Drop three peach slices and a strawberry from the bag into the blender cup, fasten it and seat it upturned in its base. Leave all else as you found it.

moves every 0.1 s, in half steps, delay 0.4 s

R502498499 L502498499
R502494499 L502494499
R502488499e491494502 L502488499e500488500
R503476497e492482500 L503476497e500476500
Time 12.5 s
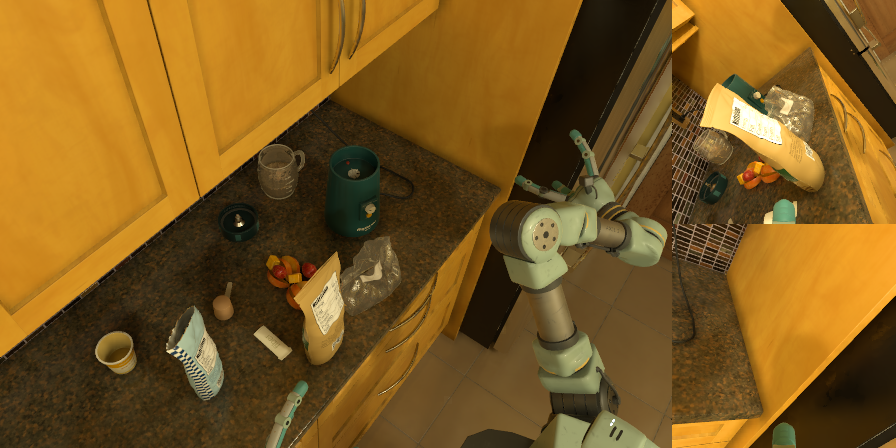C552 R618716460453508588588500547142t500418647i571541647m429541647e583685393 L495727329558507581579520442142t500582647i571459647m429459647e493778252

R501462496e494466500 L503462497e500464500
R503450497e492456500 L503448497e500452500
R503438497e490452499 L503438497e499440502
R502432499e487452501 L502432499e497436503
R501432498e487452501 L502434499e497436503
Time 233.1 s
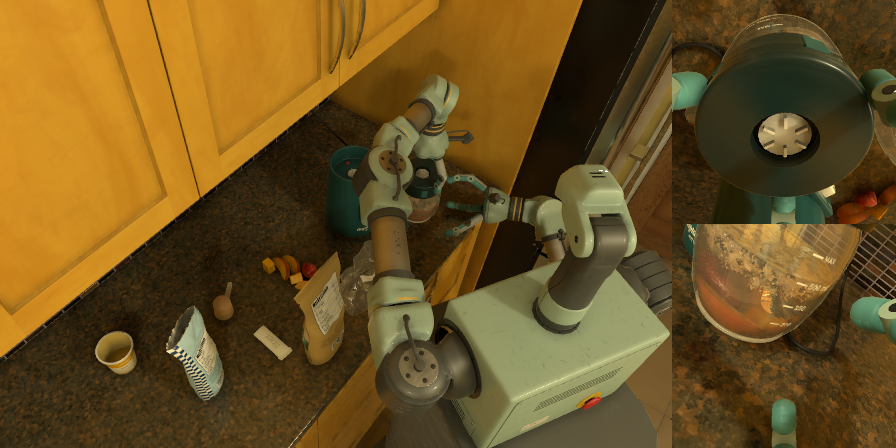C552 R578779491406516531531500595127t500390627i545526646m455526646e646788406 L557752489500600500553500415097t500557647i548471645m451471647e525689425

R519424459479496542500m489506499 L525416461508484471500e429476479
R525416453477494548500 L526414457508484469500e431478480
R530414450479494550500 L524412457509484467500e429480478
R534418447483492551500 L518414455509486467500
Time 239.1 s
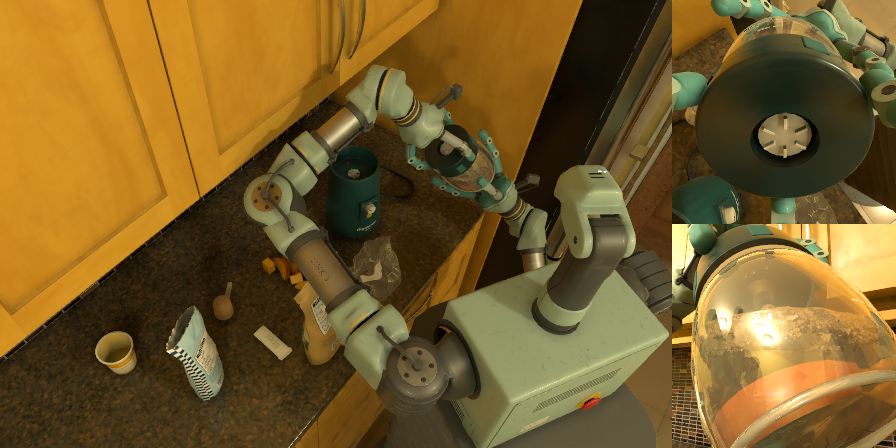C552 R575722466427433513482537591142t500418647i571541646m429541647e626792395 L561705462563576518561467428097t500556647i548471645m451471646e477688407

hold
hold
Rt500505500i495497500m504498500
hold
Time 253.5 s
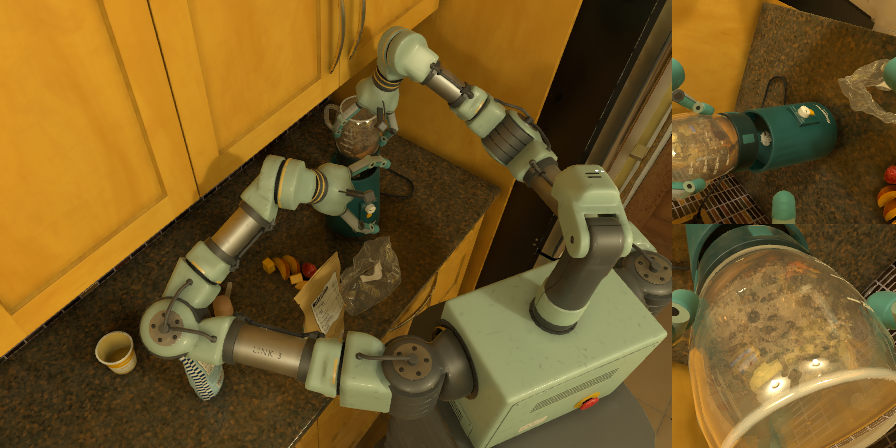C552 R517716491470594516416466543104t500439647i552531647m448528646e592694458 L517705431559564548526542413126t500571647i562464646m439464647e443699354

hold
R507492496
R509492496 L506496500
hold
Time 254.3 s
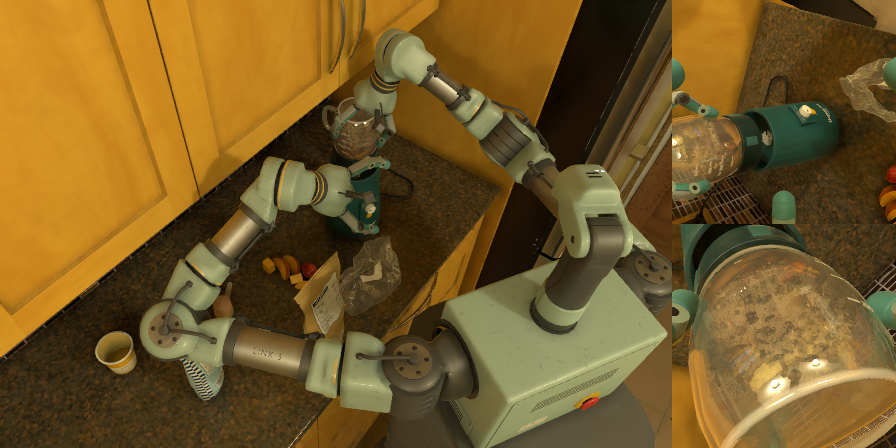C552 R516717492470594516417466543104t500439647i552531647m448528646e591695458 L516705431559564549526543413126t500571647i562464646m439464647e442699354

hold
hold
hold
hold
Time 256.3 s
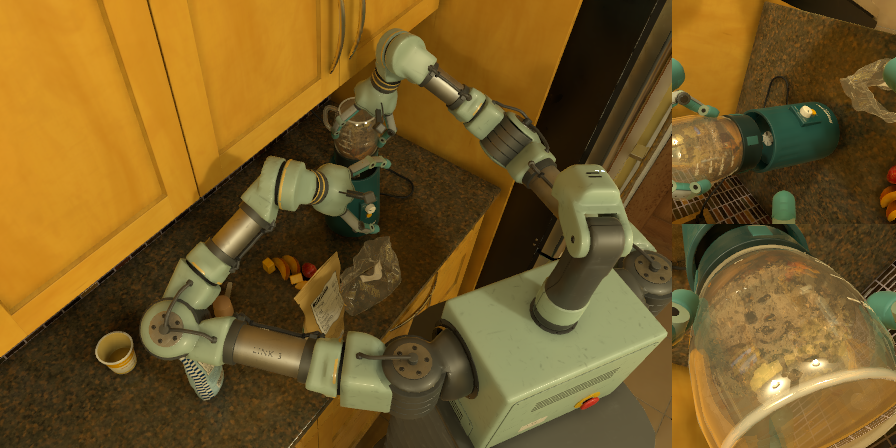C552 R516717492470594516417466543104t500439647i552531647m448528646e591695458 L517705431559564549526543413126t500571647i562464646m439464647e443699354

R505518495
R505516497
R503512495
R505512495
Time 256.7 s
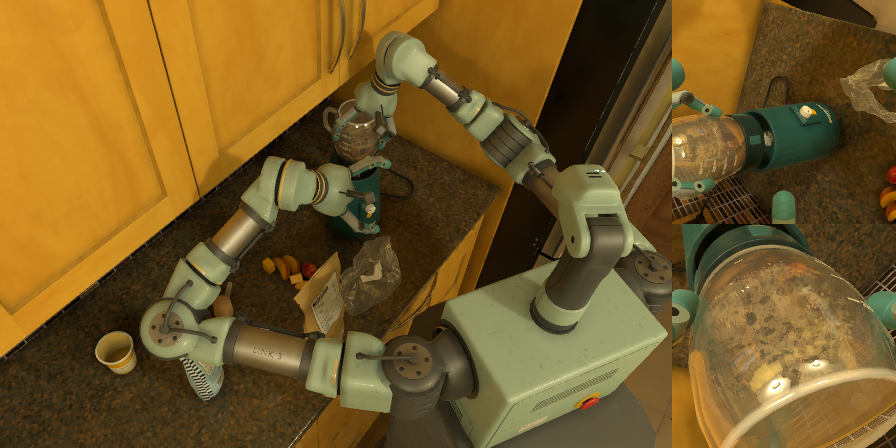C552 R516719492470594516417466543104t500439647i552531647m448528646e592697458 L517705431559564549526543413126t500571647i562464646m439464647e443699354

R505510495
hold
R505500497
R505494497
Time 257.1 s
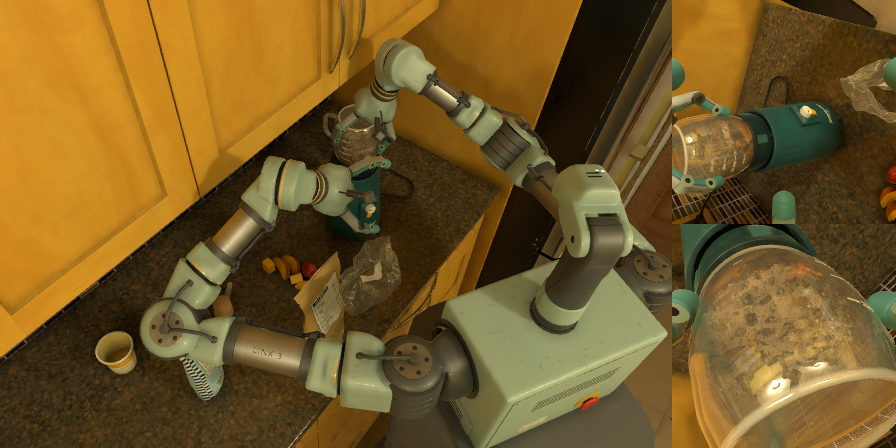C552 R516723492470594516417466543104t500439647i552531647m448528646e592700458 L517705431559564549526543413126t500571647i562464646m439464647e443699354

hold
hold
hold
hold
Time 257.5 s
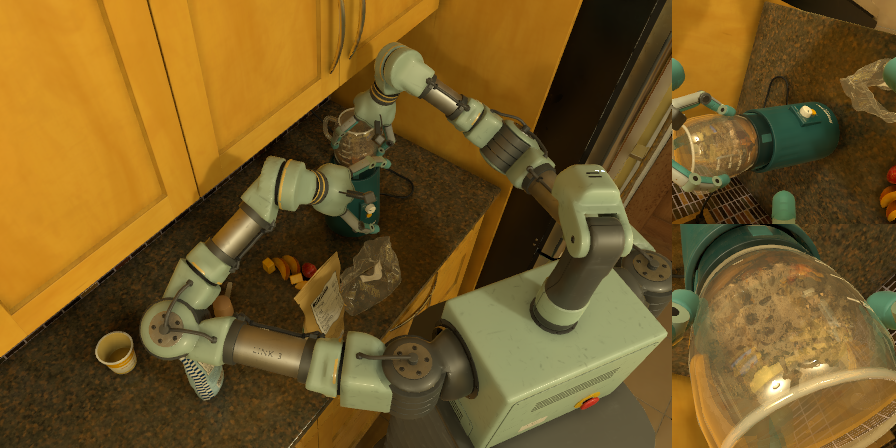C552 R516725492470594516417466543104t500439647i552531647m448528646e593701459 L517705431559564549526543413126t500571647i562464646m439464647e443699354

hold
hold
hold
hold
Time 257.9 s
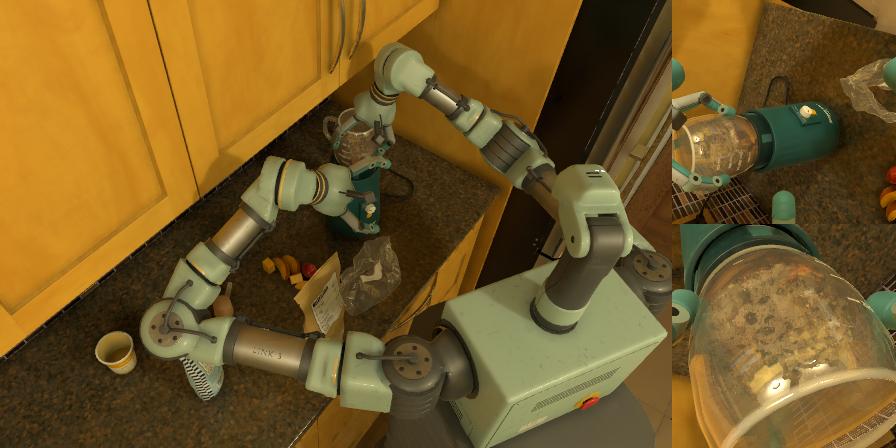C552 R516725492470594516417466543104t500439647i552531647m448528646e593701459 L517705431559564549526543413126t500571647i562464646m439464647e443699354

hold
hold
hold
hold
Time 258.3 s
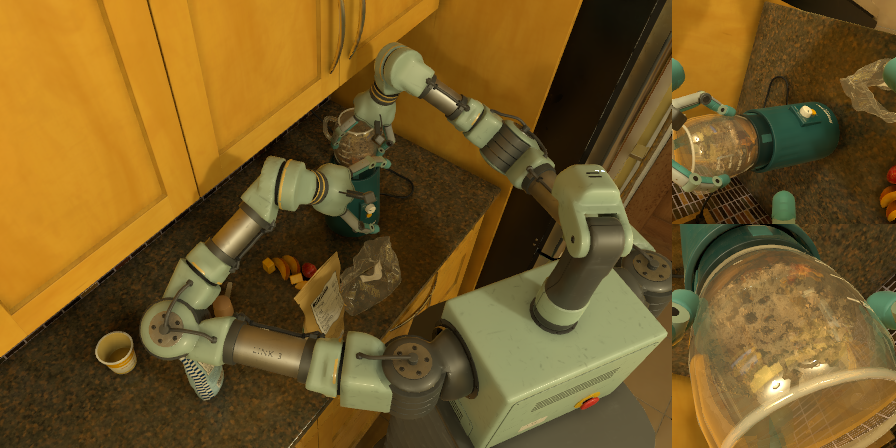C552 R516725492470594516417466543104t500439647i552531647m448528646e593701459 L517705431559564549526543413126t500571647i562464646m439464647e443699354

hold
hold
hold
hold
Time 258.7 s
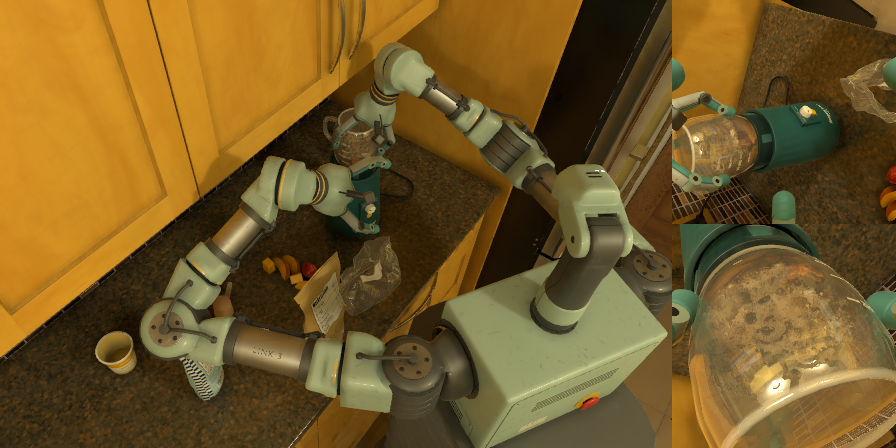C552 R516725492470594516417466543104t500439647i552531647m448528646e593701459 L517705431559564549526543413126t500571647i562464646m439464647e443699354

R505502495
R505512495
R505520495
R505522497
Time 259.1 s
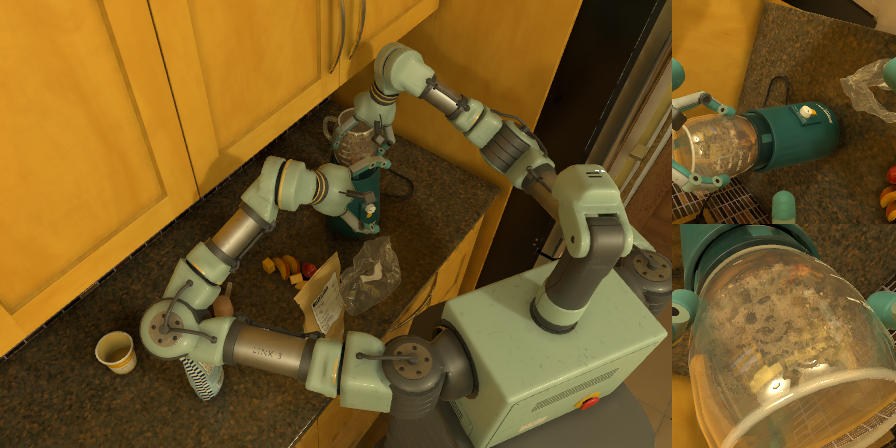C552 R516725492470594516417466543104t500439647i552531647m448528646e593701459 L517705431559564549526543413126t500571647i562464646m439464647e443699354

R507520498
R507516498
R507512498
R505510495
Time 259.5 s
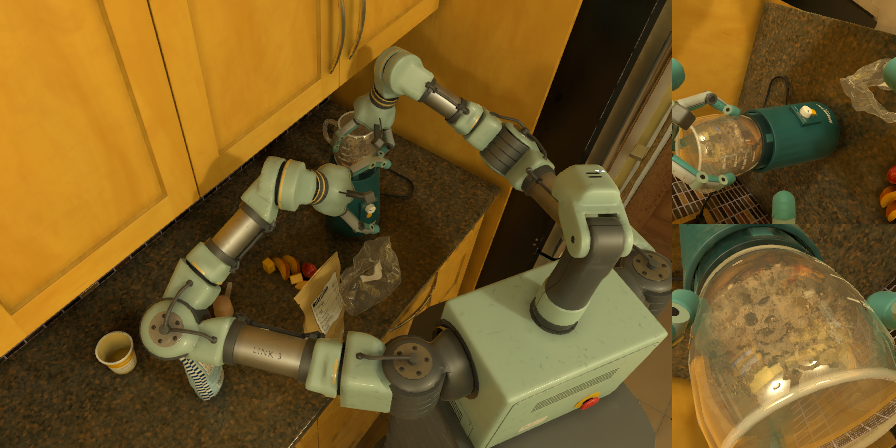C552 R516727491470594516417466543104t500439647i552531647m448528646e593703459 L517705431559564549526543413126t500571647i562464646m439464647e443699354

hold
hold
R505498497
hold
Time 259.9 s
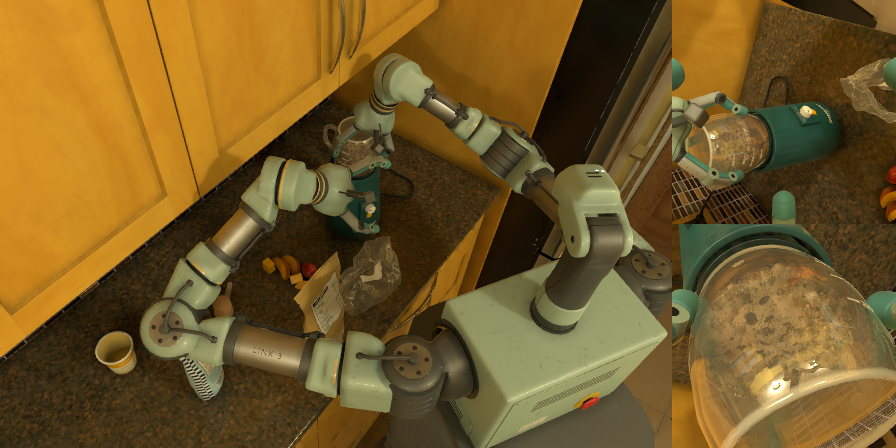C552 R516731492470594516417466543104t500439647i552531647m448528646e594706459 L517705431559564549526543413126t500571647i562464646m439464647e443699354

hold
hold
hold
hold
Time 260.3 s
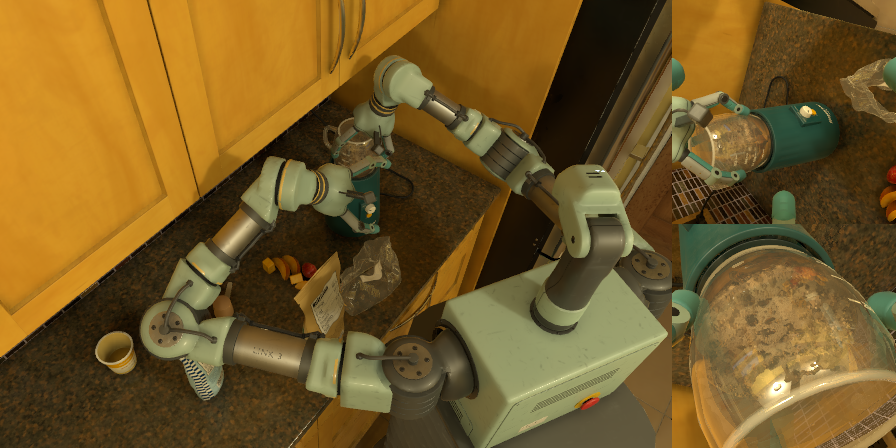C552 R516732491470594516417466543104t500439647i552531647m448528646e594707459 L517705431559564549526543413126t500571647i562464646m439464647e443699354

hold
hold
hold
hold
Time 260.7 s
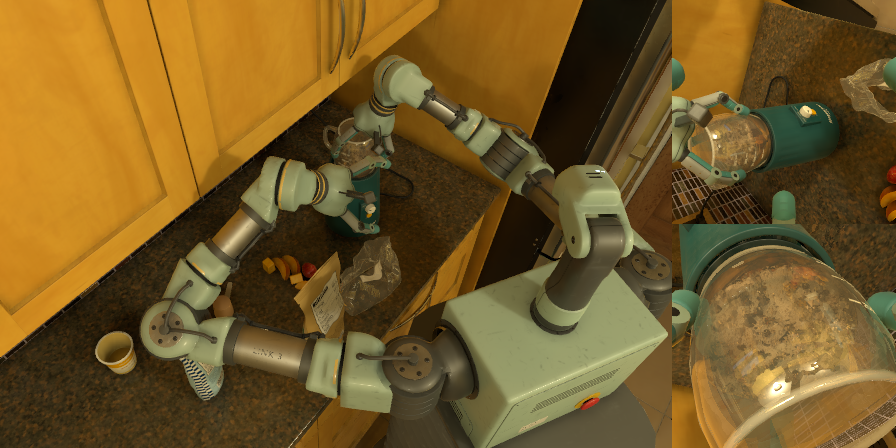C552 R516732492470594516417466543104t500439647i552531647m448528646e594707459 L517705431559564549526543413126t500571647i562464646m439464647e443699354

hold
hold
hold
hold
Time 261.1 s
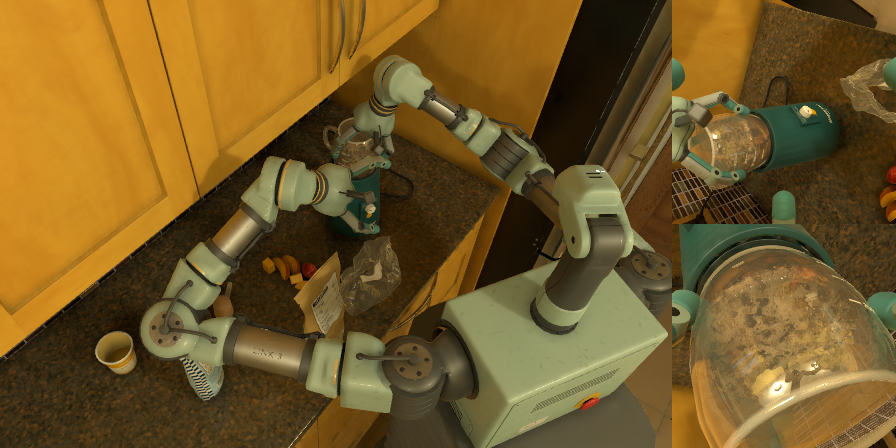C552 R516732492470594516417466543104t500439647i552531647m448528646e594707459 L517705431559564549526543413126t500571647i562464646m439464647e443699354

hold
hold
hold
hold
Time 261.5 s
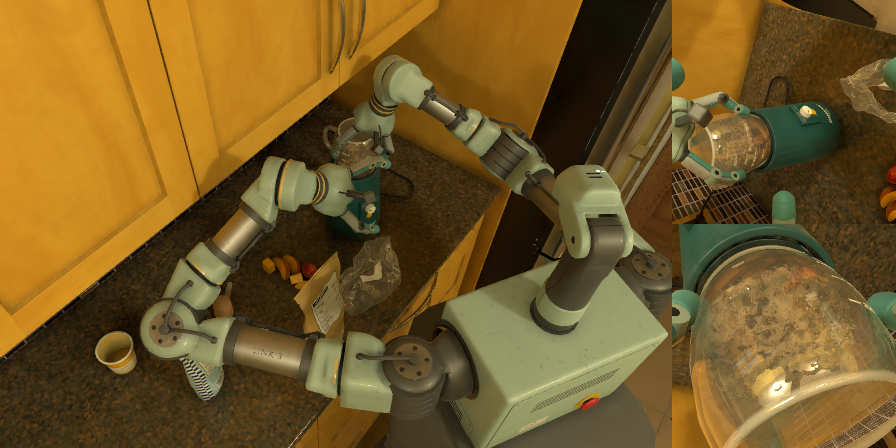C552 R516732492470594516417466543104t500440647i552531647m448528646e594707459 L517705431559564549526543413126t500571647i562464646m439464647e443699354

hold
hold
hold
hold
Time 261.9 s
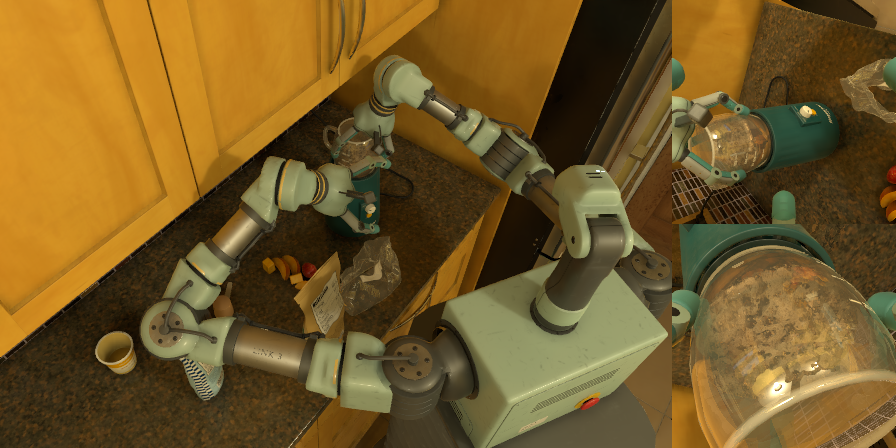C552 R516732492470594516417466543104t500440647i552531647m448528646e594707459 L517705431559564549526543413126t500571647i562464646m439464647e443699354

hold
hold
hold
hold
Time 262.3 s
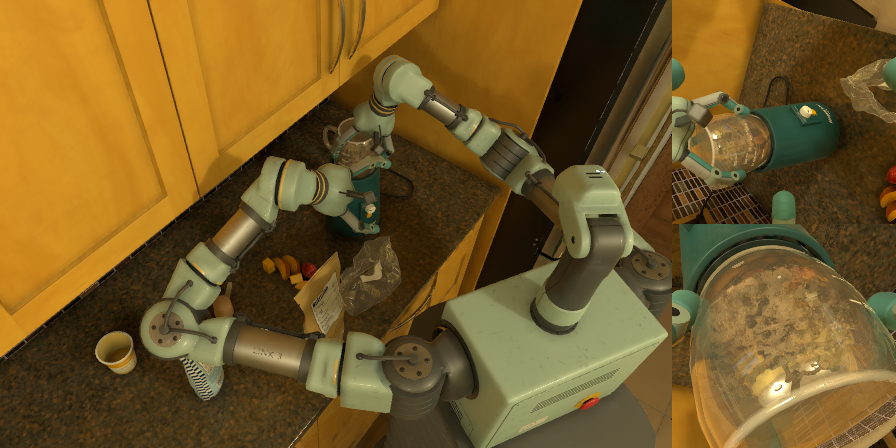C552 R516732492470594516417466543104t500440647i552531647m448528646e594707459 L517705431559564549526543413126t500571647i562464646m439464647e443699354

hold
hold
hold
hold
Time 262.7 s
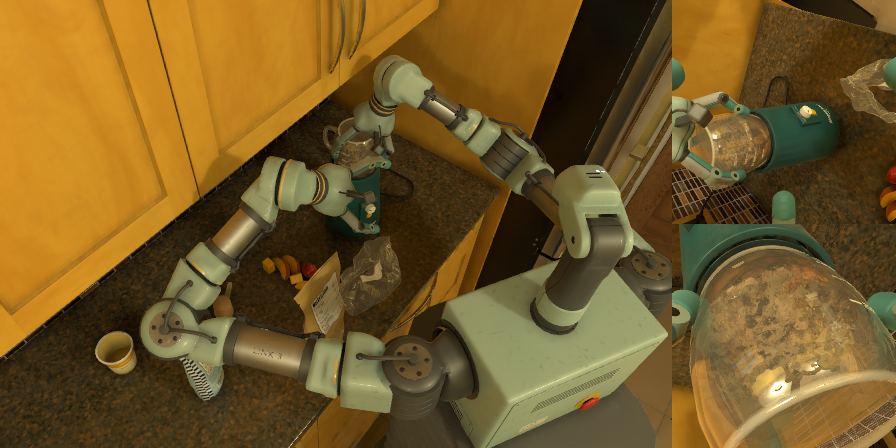C552 R516732492470594516417466543104t500440647i552531647m448528646e594707459 L517705431559564549526543413126t500571647i562464646m439464647e443699354

hold
hold
hold
hold
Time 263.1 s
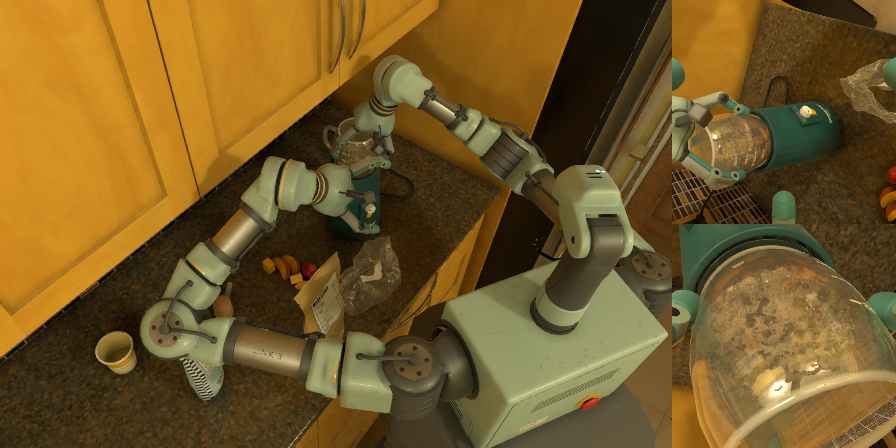C552 R516732492470594516417466543104t500440647i552531647m448528646e594707459 L517705431559564549526543413126t500571647i562464646m439464647e443699354

hold
hold
hold
hold
